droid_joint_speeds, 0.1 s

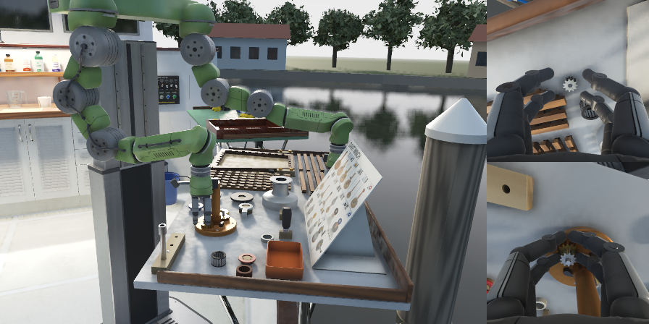R joints -29 -29 50 82 134 128 23, 358 -41 41, 0 0 -100, -78 63 0, 1, tips 18 -9 145, 18 9 145, -18 18 146, -18 -19 146. L joints 35 23 43 18 149 101 -138, 519 508 44, 0 0 -100, 31 -95 0, 38, tips 18 27 147, 18 -27 147, -18 -27 146, -18 27 146. Torso joints 848. Base. Camera 1178 -772 549, -64 72 -28, 74 67 2

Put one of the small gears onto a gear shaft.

[0.00, 0.00, 0.00, 0.00, 0.00, 0.00, 0.00, 1.00, 0.000, -0.044, 0.025, 0.000, 0.073, 0.042, 0.000, 0.074, 0.030, 0.000, -0.075, 0.027, 0.00, 0.00, 0.00, 0.00, 0.00, 0.00, 0.00, 0.70, 0.000, 0.000, 0.000, 0.000, 0.000, 0.000, 0.000, 0.000, 0.000, 0.000, 0.000, 0.000, 0.000, 0.000, 0.000, 0.00]
